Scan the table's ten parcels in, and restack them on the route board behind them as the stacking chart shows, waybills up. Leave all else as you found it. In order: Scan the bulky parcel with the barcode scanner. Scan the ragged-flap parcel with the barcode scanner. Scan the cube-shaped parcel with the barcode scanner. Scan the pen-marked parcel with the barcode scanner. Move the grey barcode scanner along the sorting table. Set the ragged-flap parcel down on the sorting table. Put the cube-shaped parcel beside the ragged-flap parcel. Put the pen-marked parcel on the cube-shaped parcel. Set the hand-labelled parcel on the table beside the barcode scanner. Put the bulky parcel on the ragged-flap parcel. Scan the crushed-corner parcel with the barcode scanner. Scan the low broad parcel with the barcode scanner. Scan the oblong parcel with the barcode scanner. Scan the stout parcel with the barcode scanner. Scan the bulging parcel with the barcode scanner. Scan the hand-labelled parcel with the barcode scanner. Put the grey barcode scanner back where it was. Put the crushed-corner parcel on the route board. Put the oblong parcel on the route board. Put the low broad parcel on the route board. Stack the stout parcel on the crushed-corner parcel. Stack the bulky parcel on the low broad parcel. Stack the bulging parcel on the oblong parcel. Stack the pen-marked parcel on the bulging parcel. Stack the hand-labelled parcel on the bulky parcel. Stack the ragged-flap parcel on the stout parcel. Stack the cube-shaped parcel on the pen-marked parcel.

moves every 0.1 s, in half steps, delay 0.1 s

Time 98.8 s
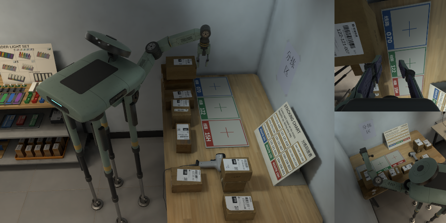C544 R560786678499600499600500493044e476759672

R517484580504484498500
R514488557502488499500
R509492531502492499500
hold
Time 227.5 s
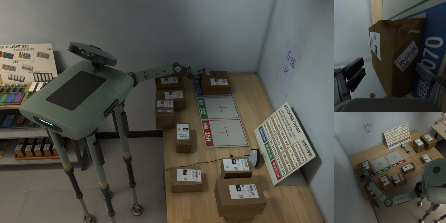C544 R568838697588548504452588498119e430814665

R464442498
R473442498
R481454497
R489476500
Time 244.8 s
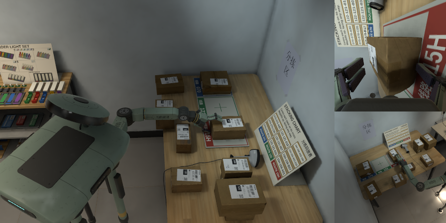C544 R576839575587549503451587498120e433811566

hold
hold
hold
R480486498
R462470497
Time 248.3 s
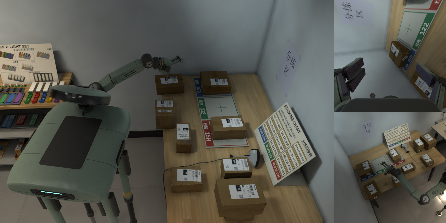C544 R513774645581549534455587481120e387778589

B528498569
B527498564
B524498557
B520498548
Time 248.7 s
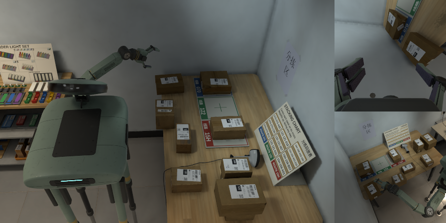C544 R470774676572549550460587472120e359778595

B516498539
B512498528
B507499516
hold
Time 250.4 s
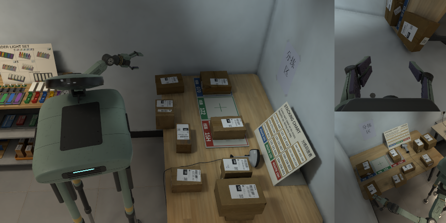C544 R447794691579537549471593477094e342802597

R523600503508522483500
R527600502507524482500
R525598502507524482500
R525598502508524483500
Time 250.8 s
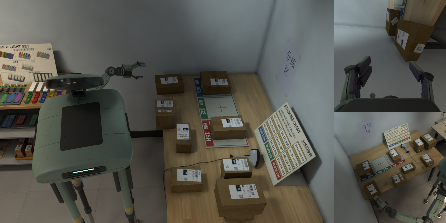C544 R453818692592521534482598488094e354832596

R523600503508522483500
R523600503508522483500
R523590503508522483500
R519572503507518486500
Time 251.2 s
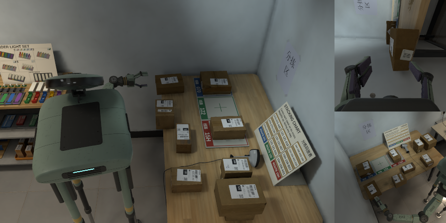C544 R457837692597508521492600495094e365841596

R513554501505512491500
R507528501503504497500
hold
R498500501500500500500
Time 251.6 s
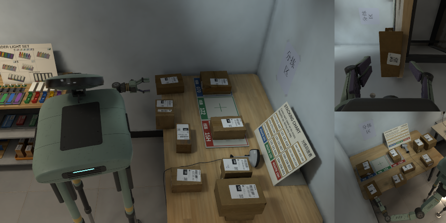C544 R461849693599500511500600500094e376842598

hold
hold
R526500504
R547500508
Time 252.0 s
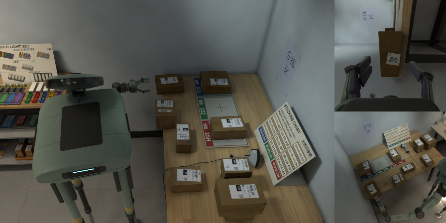C544 R460849693599500511500600500094e377842599

R556498509
R554500509
R546500506
R537500504
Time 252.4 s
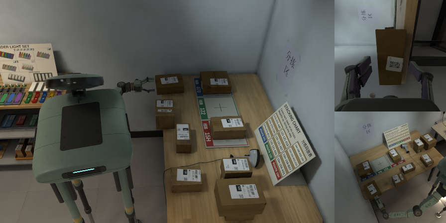C544 R471849694599500511500600500094e385839602

R532500504
R528500505
R517500504
hold
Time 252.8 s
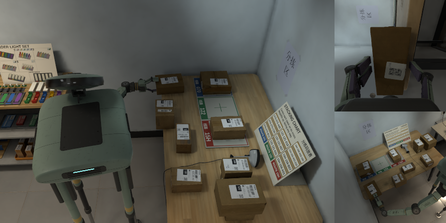C544 R479849695599500511500600500094e391837603

hold
R500500500500500500473
hold
hold
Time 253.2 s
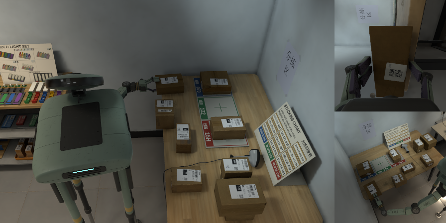C544 R479849695599500511500600500087e391837603

hold
hold
hold
hold
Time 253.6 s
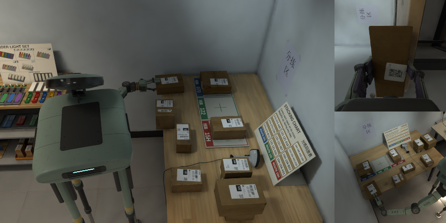C544 R479849695599500511500600500072e391837603

R500500500500500500492
hold
hold
hold
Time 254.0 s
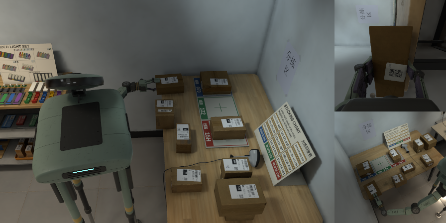C544 R479849695599500511500600500072e391837603

hold
R499488498
R497476499
R496460500
R495446498
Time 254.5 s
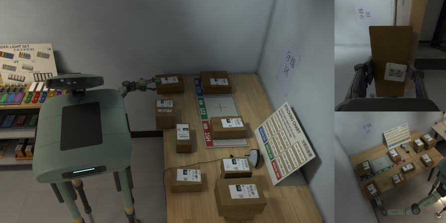C544 R479848695599502512498600499072e389837603

R501430493
R509416490
R524404481501502497500
R538404473501504502500
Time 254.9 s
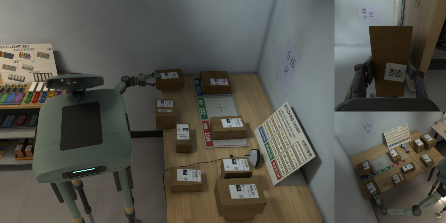C544 R480834695599502512498600499072e384835604

R546404470501504502500
R546406470501502502500
R551406467501502502500
R554414464501502502500
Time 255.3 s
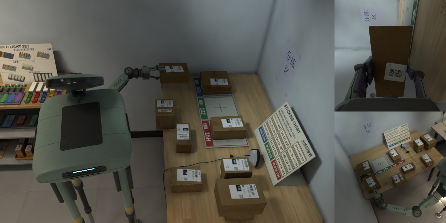C544 R490812688599508510492600499072e381823608

R568428456499502503500e517462514
R578450449500502504500e525468513
R587470443502504504500e531474511
R589488443501504502500e534478509
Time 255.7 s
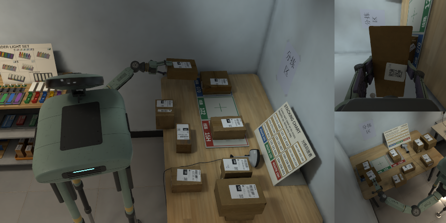C544 R504800679599514509486599499072e383816611

R590494442499502503500e540482507
R591496439499502503500e544480507
R591496439501502502500e546474506
R590498442502502504500e552472504
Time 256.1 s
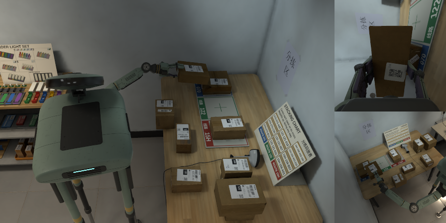C544 R526798665598519507481598498072e394807613

R589496443500502504500e557470502
R590500442499502503500e565476498
R589510443501502502500e566480496
R584524447502502504500e569488492
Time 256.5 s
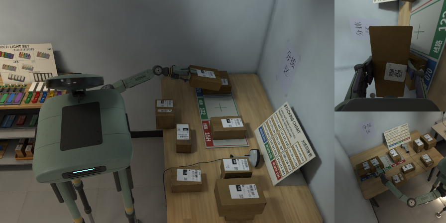C544 R543799654597525506475597498072e404801613

R580542448500502504500e569502488
R574554453500502504500
R569568457499502503500
R560570463499502503500
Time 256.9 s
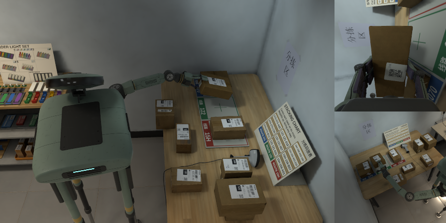C544 R561807643595531505470595499072e418799610

R546558470501502502500
R533540480500500500500
R516520491
R503506497501500497500
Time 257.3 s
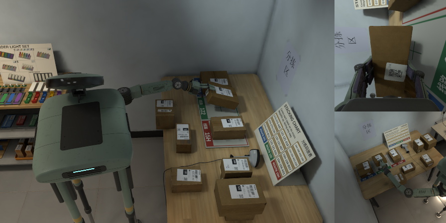C544 R572820636594534504466594498072e428803606

hold
R498494501
hold
hold
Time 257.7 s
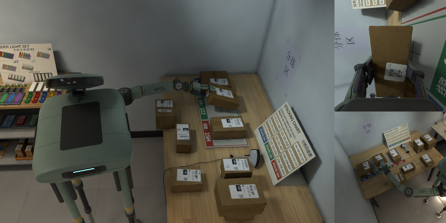C544 R573821635594535504465594499072e429803606

hold
R499494498
hold
hold
hold
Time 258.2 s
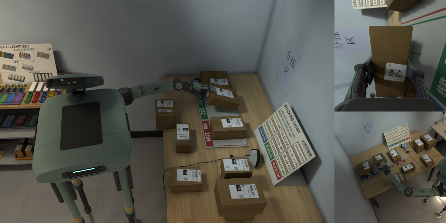C544 R573821635594535504465594499072e429803606

R511514504499500494500
R522532506
R523540503498500494500
R517530504
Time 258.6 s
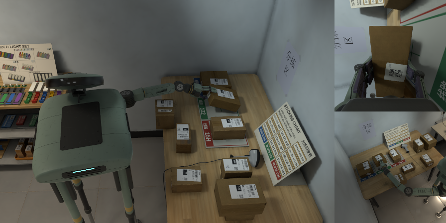C544 R576826636594534503466594498072e432806604

R510520502
R504512500
R501504497
hold
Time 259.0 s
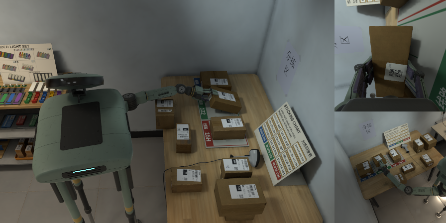C544 R578831636594533503467594498072e436810601

hold
hold
R504514498501500508515
R507532497501500517540
R512554497501500522540
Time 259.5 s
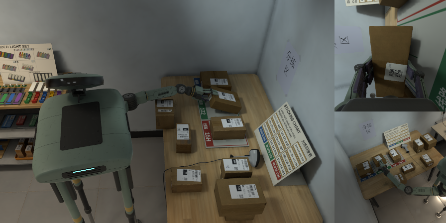C544 R578832636593537504463593498074e438808600

R514542498499500518500
R499522498499500513500
R484506498
R475500502
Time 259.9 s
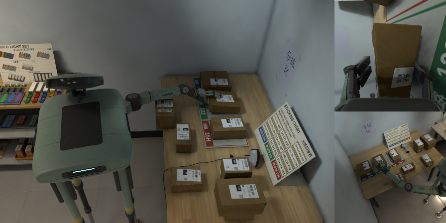C544 R580839636588547503453588498100e443807597

R472500501501500502500
R473500498
R475498498499500503500
R485498500
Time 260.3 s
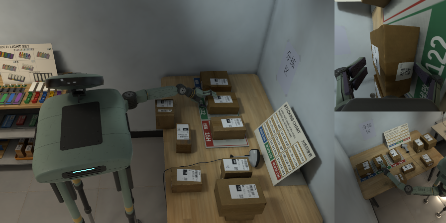C544 R574840636588548504452588498112e434806603

hold
hold
R499502498
hold
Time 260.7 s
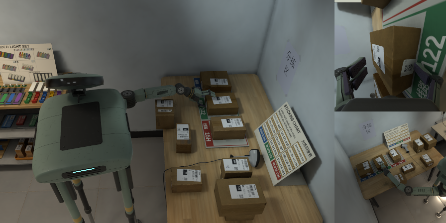C544 R573840636587548503452588498112e434806603

hold
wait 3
R500502500
hold
hold
